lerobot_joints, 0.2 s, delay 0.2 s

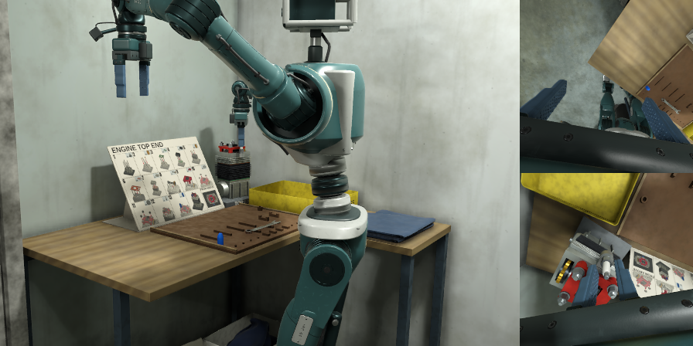R joints 48 84 -41 78 -95 97 160, 384 -598 1064, -1 0 -100, -21 98 0, 25. L joints 141 43 -118 94 126 -97 45, 430 231 1283, 0 0 -100, 0 -100 0, 110. Torso joints 486. Base. Camera -165 1453 1330, 22 -96 -18, -97 -23 2
{"right_j1.pos": 47.8, "right_j2.pos": 84.2, "right_j3.pos": -40.9, "right_j4.pos": 78.2, "right_j5.pos": -95.4, "right_j6.pos": 96.5, "right_j7.pos": 160.0, "right_grip.pos": 23, "left_j1.pos": 141.3, "left_j2.pos": 42.8, "left_j3.pos": -118.4, "left_j4.pos": 94.4, "left_j5.pos": 126.1, "left_j6.pos": -97.2, "left_j7.pos": 44.5, "left_grip.pos": 100, "t1.pos": 485.6, "forward.pos": 0.0, "left.pos": 0.0, "turn_left.pos": 0.0}

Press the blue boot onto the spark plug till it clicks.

{"right_j1.pos": 48.0, "right_j2.pos": 84.2, "right_j3.pos": -40.8, "right_j4.pos": 78.2, "right_j5.pos": -95.4, "right_j6.pos": 96.9, "right_j7.pos": 160.0, "right_grip.pos": 27, "left_j1.pos": 141.3, "left_j2.pos": 42.8, "left_j3.pos": -118.4, "left_j4.pos": 94.4, "left_j5.pos": 126.1, "left_j6.pos": -97.2, "left_j7.pos": 44.5, "left_grip.pos": 100, "t1.pos": 485.6, "forward.pos": 0.0, "left.pos": -0.1, "turn_left.pos": 0.0}
